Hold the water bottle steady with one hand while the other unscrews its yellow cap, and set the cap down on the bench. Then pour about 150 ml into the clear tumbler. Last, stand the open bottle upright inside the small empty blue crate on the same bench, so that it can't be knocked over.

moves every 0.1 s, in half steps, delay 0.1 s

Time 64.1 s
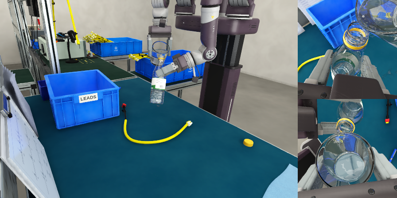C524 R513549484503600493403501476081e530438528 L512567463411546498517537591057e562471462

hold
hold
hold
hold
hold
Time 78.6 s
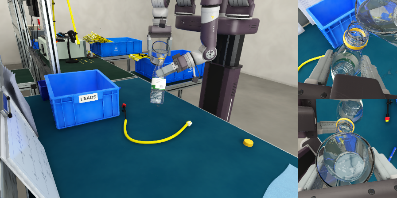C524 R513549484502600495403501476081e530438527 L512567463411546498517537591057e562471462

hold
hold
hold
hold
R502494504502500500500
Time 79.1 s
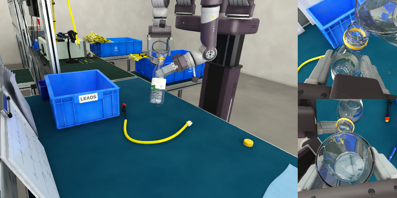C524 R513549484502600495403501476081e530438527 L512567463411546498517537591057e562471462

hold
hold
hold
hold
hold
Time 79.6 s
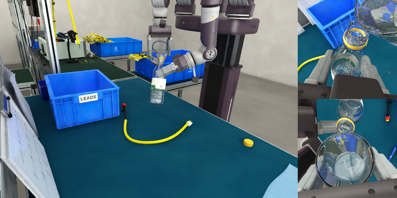C524 R513549484502600496403501476081e530438527 L512567463411546498517537591057e562471462

hold
hold
hold
hold
hold
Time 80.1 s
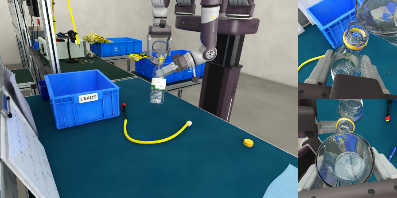C524 R513549484502600496403501476081e530438527 L512567463411546498517537591057e562471462

hold
hold
hold
hold
hold
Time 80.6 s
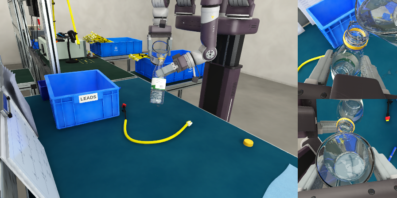C524 R513549484502600496403501476081e530438527 L512567463411546498517537591057e562471462

hold
hold
hold
R500494502502500502500
hold
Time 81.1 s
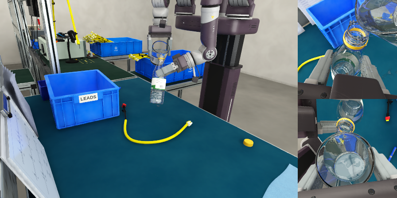C524 R513549484502600497403501476081e530438527 L512567463411546498517537591057e562471462

R500496504500500500500
R500496504
hold
hold
hold
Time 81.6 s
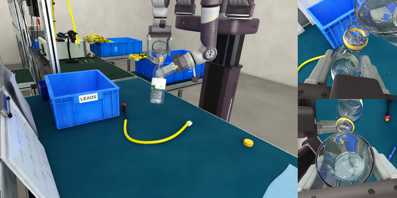C524 R513549484502600497403501476081e530439527 L512567463411546498517537591057e562471462

hold
hold
hold
hold
hold
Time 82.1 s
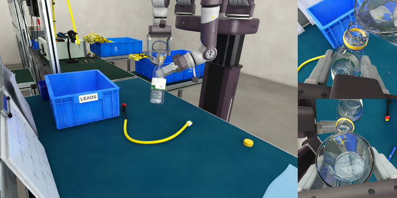C524 R513549484502600497403501476081e530439527 L512567463411546498517537591057e562471462

hold
hold
hold
hold
R500494504502500500500
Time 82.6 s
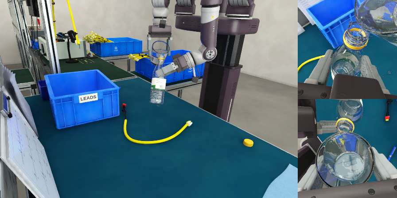C524 R513549484502600497403501476081e530439527 L512567463411546498517537591057e562471462

hold
hold
hold
hold
hold
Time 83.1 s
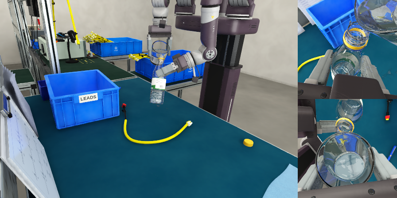C524 R513549484502600498403501476081e530439527 L512567463411546498517537591057e562471462

hold
hold
hold
R502496504500500502500
hold
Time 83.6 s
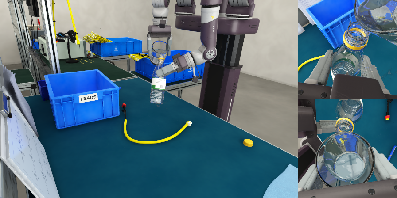C524 R513549484502600498403501476081e530439527 L512567463411546498517537591057e562471462

hold
hold
R500494502
hold
hold
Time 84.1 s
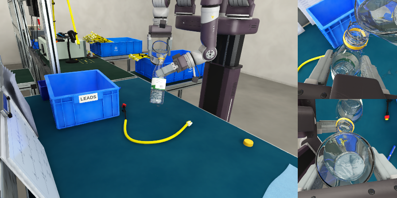C524 R513549484501600498403500476081e530439527 L512567463411546498517537591057e562471462

hold
hold
R502496504502500500500
hold
hold
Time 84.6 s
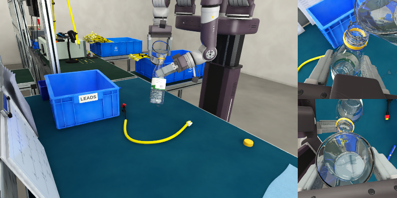C524 R513549484501600499403501476081e530439527 L512567463411546498517537591057e562471462

hold
hold
R500494504
hold
hold
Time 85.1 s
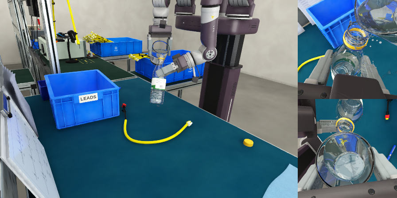C524 R513548484501600499403501476081e530439527 L512567463411546498517537591057e562471462

hold
hold
hold
hold
hold
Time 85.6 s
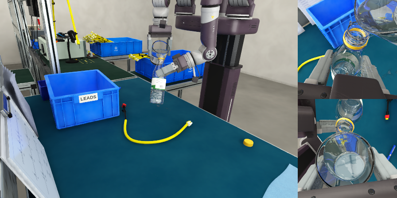C524 R513548484501600499403501476081e530439527 L512567463411546498517537591057e562471462

hold
hold
hold
hold
hold
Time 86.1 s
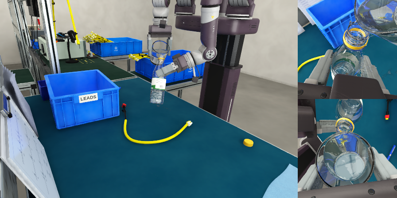C524 R513548484501600499403501476081e530439527 L512567463411546498517537591057e562471462

hold
R502496504502500500500
hold
hold
R500494502
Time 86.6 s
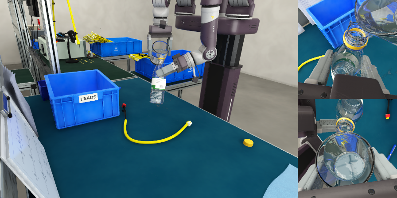C524 R513549484501600500403501476081e531439527 L512567463411546498517537591057e562471462

hold
hold
hold
hold
hold
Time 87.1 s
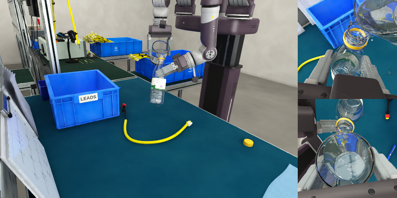C524 R513548484501600500403501476081e531439527 L512567463411546498517537591057e562471462

hold
hold
hold
hold
hold
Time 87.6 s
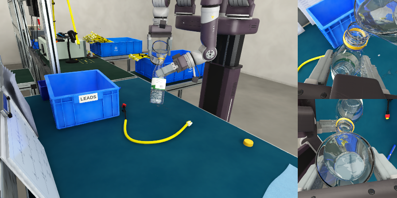C524 R513548484501600500403501476081e531439527 L512567463411546498517537591057e562471462

hold
hold
hold
hold
hold
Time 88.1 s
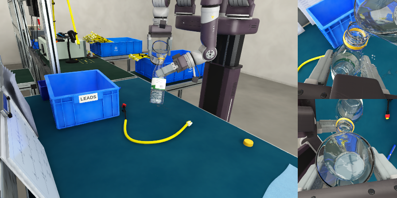C524 R513548484501600500403501476081e531439527 L512567463411546498517537591057e562471462

hold
hold
hold
hold
hold
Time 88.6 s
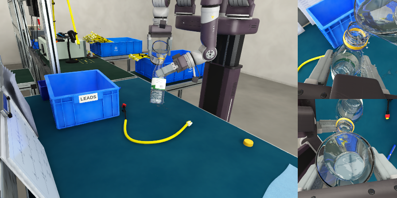C524 R513548484501600500403501476081e531439527 L512567463411546498517537591057e562471462

hold
hold
hold
hold
hold
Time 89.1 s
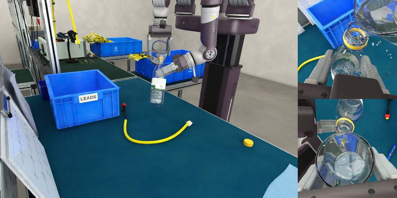C524 R513548484501600500403501476081e531439527 L512567463411546498517537591057e562471462

hold
hold
hold
hold
hold
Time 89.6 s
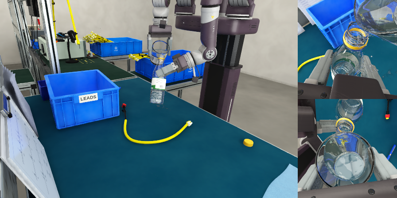C524 R513548484501600500403501476081e531439527 L512567463411546498517537591057e562471462

hold
hold
hold
hold
hold
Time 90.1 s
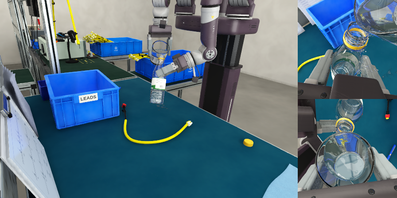C524 R513548484501600500403501476081e531439527 L512567463411546498517537591057e562471462

hold
hold
hold
hold
hold
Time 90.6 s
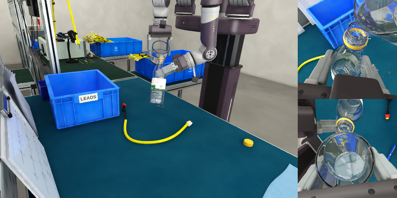C524 R513548484501600500403501476081e531439527 L512567463411546498517537591057e562471462

hold
hold
hold
hold
hold
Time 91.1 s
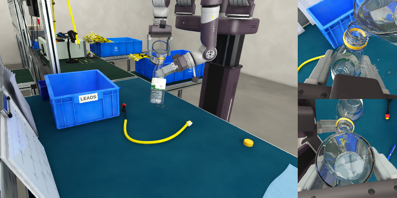C524 R513548484501600500403501476081e531439527 L512567463411546498517537591057e562471462

hold
hold
hold
hold
hold
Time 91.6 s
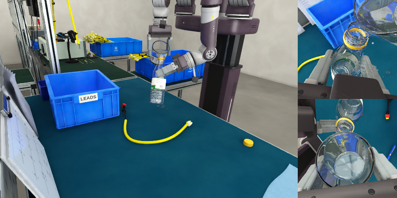C524 R513548484501600500403501476081e531439527 L512567463411546498517537591057e562471462

R500496504
hold
hold
hold
hold
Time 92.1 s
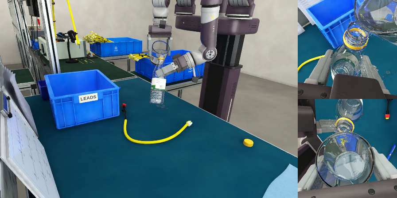C524 R513549484501600500403501476081e530439527 L512567463411546498517537591057e562471462

R500494502
R498494502502500502500
hold
R500496502500500500500
R500496502
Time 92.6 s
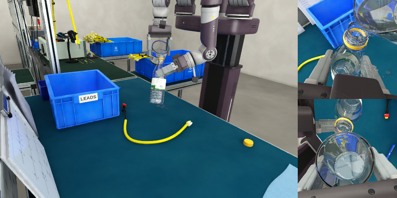C524 R513548484501600501403501476081e531440526 L512567463411546498517537591057e562471462

hold
R498496504
hold
R500496502
hold
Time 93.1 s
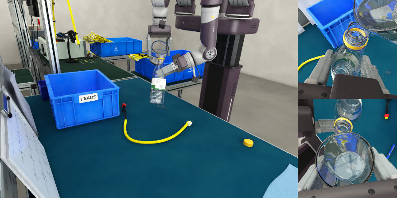C524 R512548484501600500403501476081e530440527 L512567463411546498517537591057e562471462

hold
hold
hold
hold
hold
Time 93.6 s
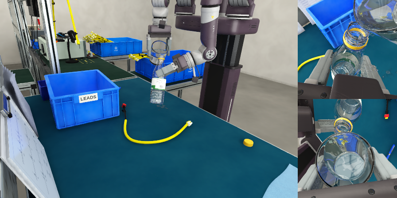C524 R512548484501600501403501476081e530440527 L512567463411546498517537591057e562471462

hold
hold
R500496504502500502500
hold
hold
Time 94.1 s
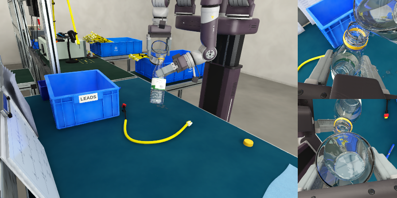C524 R512548484500600501403501476081e530440526 L512567463411546498517537591057e562471462

hold
hold
hold
hold
hold
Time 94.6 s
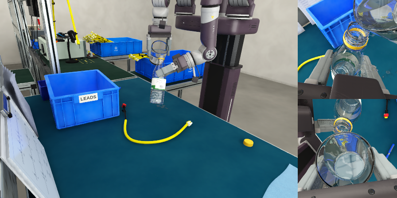C524 R512548484500600501403501476081e530440526 L512567463411546498517537591057e562471462

hold
hold
hold
hold
hold
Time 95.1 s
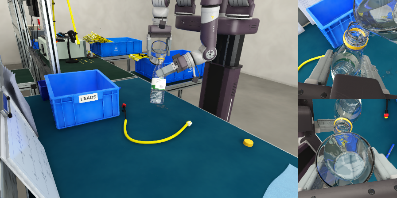C524 R512548484500600501403501476081e530440526 L512567463411546498517537591057e562471462

hold
hold
hold
R500496502502500500500
hold
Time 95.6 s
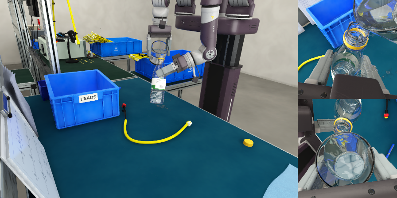C524 R512548484500600502403501476081e530440526 L512567463411546498517537591057e562471462

hold
hold
hold
hold
hold
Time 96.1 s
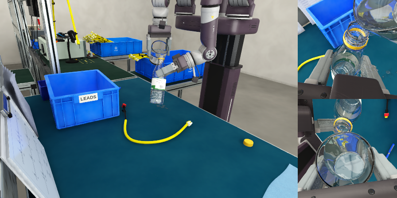C524 R512548484500600502403501476081e530440526 L512567463411546498517537591057e562471462

hold
hold
hold
hold
hold
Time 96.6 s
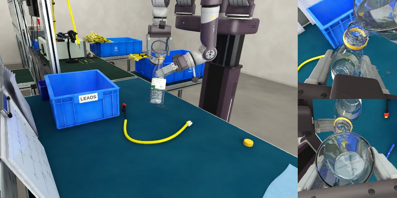C524 R512548484500600502403501476081e530440526 L512567463411546498517537591057e562471462

hold
hold
hold
hold
hold
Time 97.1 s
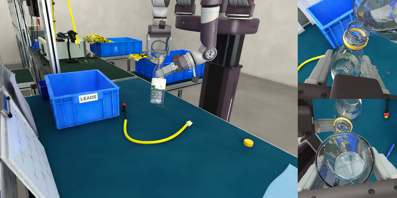C524 R512548484500600502403501476081e530440526 L512567463411546498517537591057e562471462

hold
hold
R502496504502500502500
hold
hold
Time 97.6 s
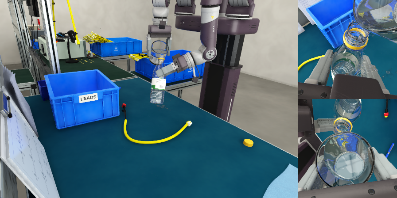C524 R512548484500600503403500476081e531440526 L512567463411546498517537591057e562471462

hold
hold
hold
R500496502
hold
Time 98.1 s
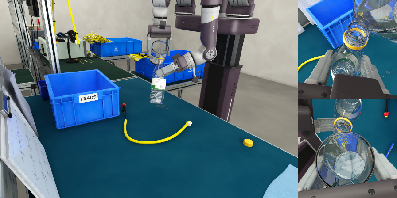C524 R512548484500600503403500476081e531440526 L512567463411546498517537591057e562471462

hold
hold
hold
hold
hold
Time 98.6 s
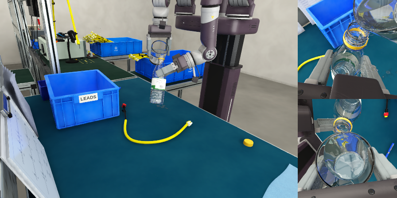C524 R512548484500600503403501475081e531440526 L512567463411546498517537591057e562471462

hold
hold
hold
hold
hold
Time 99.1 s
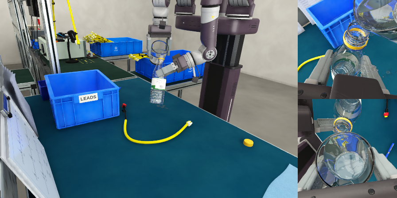C524 R512548484500600503403501475081e531440526 L512567463411546498517537591057e562471462

R502496504502500500500
hold
hold
hold
hold
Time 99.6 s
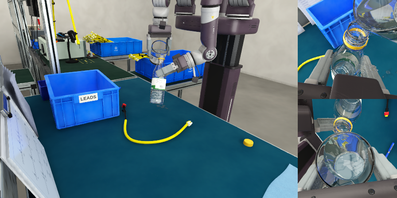C524 R512548484500600504403501475081e531440526 L512567463411546498517537591057e562471462

R500496502
hold
hold
hold
hold
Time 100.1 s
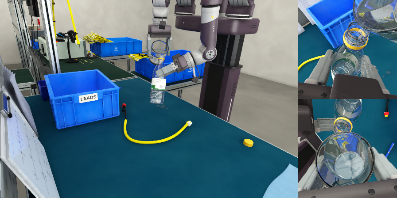C524 R512548484500600504403501475081e531440526 L512567463411546498517537591057e562471462

hold
hold
hold
hold
hold
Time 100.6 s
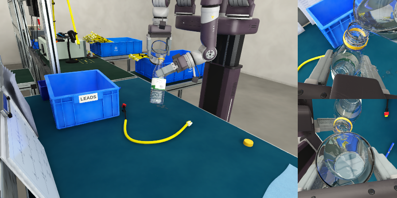C524 R512548484500600504403501475081e531440526 L512567463411546498517537591057e562471462

hold
hold
R500496504502500500500
hold
hold
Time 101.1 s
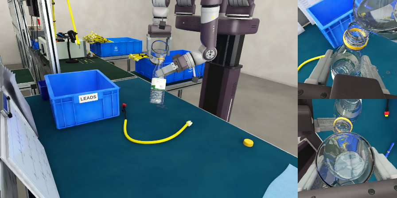C524 R512548484500600505403501475081e531441526 L512567463411546498517537591057e562471462

hold
hold
hold
hold
hold
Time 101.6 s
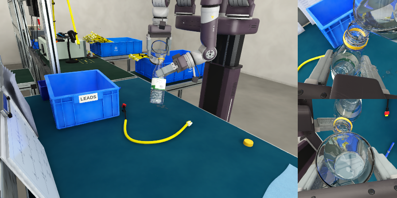C524 R512548484500600505403501475081e531441526 L512567463411546498517537591057e562471462

hold
hold
R502496502502502502500
hold
hold
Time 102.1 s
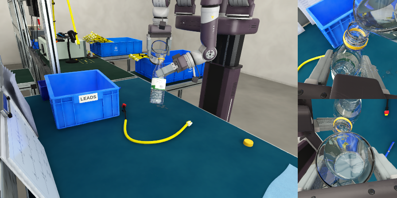C524 R512548484499600506403501476081e531441526 L512567463411546498517537591057e562471462

hold
hold
hold
hold
hold
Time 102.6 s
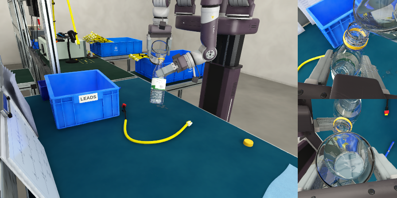C524 R512548484499600506403501476081e531441525 L512567463411546498517537591057e562471462

hold
hold
hold
hold
hold
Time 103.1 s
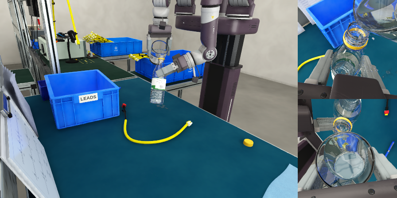C524 R512548484499600506403501476081e531441525 L512567463411546498517537591057e562471462

hold
hold
hold
hold
R500496504
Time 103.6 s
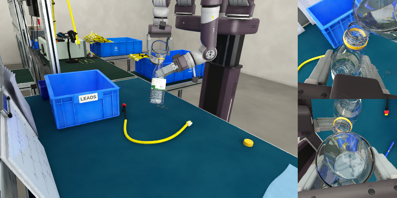C524 R512548484499600506403501476081e531441525 L512567463411546498517537591057e562471462

R500496504502500500500
hold
hold
hold
hold
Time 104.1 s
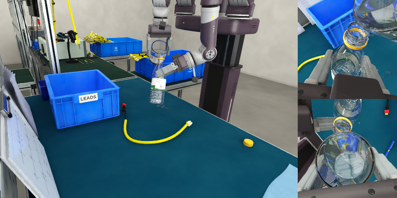C524 R512548484500600506403501476081e531441525 L512567463411546498517537591057e562471462

hold
hold
hold
hold
hold
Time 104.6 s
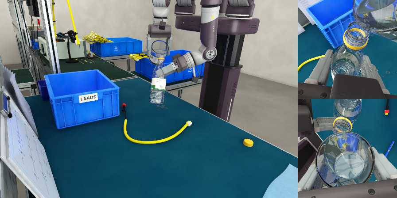C524 R512548484500600506403501476081e531441525 L512567463411546498517537591057e562471462

hold
hold
R500496502502500502500
hold
hold
